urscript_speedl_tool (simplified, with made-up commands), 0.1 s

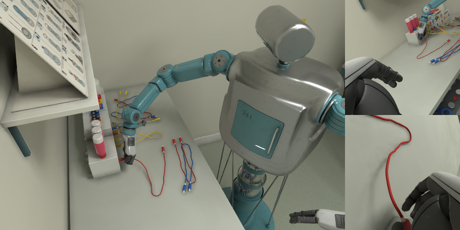R -229 925 787, -43 90 6, 31 21 -93, 12, tips 18 28 106, 17 66 108, 7 44 75. L 422 728 371, -9 92 37, 98 15 -13, 96, tips 15 12 123, 21 -106 124, 4 -106 125. Base. Camera 978, 0 64 77, 100 0 0

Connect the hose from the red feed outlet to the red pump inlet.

right: speedl(in_tool([0.038, -0.025, -0.112, 0.00, -0.75, -0.01]), a=5)
right: rq_move(223)
right: set_thumb([0.000, 0.000, 0.000])
right: set_index([0.000, 0.000, 0.000])
right: set_middle([0.000, 0.000, 0.000])
left: speedl(in_tool([0.000, 0.000, 0.000, 0.00, 0.00, 0.00]), a=5)
left: rq_move(0)
left: set_thumb([0.000, 0.000, 0.000])
left: set_index([0.000, 0.000, 0.000])
left: set_middle([0.000, 0.000, 0.000])
set_base([0.000, 0.000, 0.00])
